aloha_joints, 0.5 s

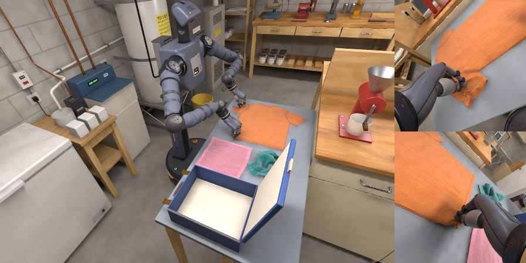R joints 49 54 -83 127 18 -75 81, 439 -180 20, 0 -1 -100, 100 -1 0, 0, tips 13 57 120, 22 49 125, 2 48 125, -12 47 122, -28 49 109. L joints 46 45 -88 134 10 -90 88, 376 116 24, 0 0 -100, -100 1 0, 0, tips 15 -55 122, 26 -49 123, 4 -46 121, -12 -51 122, -28 -53 109. Torso joints 699. Base. Camera 712 -1103 854, -39 66 -64, 89 44 -9
[0.801, 0.777, -1.532, 2.345, 0.180, -1.564, 1.534, 0.00, 0.015, -0.055, 0.122, 0.026, -0.049, 0.123, 0.004, -0.046, 0.121, -0.012, -0.051, 0.122, -0.028, -0.053, 0.109, 0.861, 0.948, -1.457, 2.208, 0.318, -1.303, 1.416, 0.00, 0.013, 0.057, 0.120, 0.022, 0.049, 0.125, 0.002, 0.048, 0.125, -0.012, 0.047, 0.122, -0.028, 0.049, 0.109, 0.699, 0.000, 0.000, 0.000]

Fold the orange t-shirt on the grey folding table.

[0.796, 0.780, -1.533, 2.370, 0.175, -1.587, 1.539, 0.15, 0.009, -0.033, 0.126, 0.028, -0.059, 0.124, 0.002, -0.059, 0.123, -0.012, -0.058, 0.121, -0.028, -0.060, 0.109, 0.862, 0.954, -1.455, 2.220, 0.320, -1.309, 1.417, 0.08, 0.015, 0.036, 0.124, 0.022, 0.058, 0.126, 0.003, 0.058, 0.125, -0.013, 0.058, 0.121, -0.028, 0.060, 0.109, 0.699, 0.000, 0.000, 0.000]
